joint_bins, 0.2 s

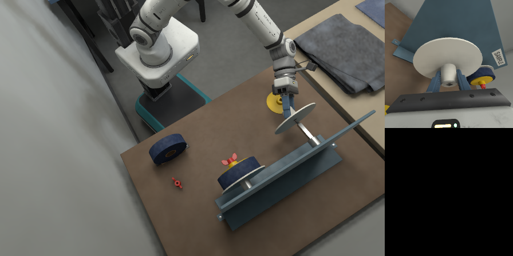R joints -23 38 98 -94 59 76, 730 84 968, 71 -62 -34, -15 -60 79, 36. Torso joints 420. Camera 804 -323 1729, -34 18 -92, 69 71 -12

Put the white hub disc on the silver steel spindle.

129 129 125 128 127 126 1 128
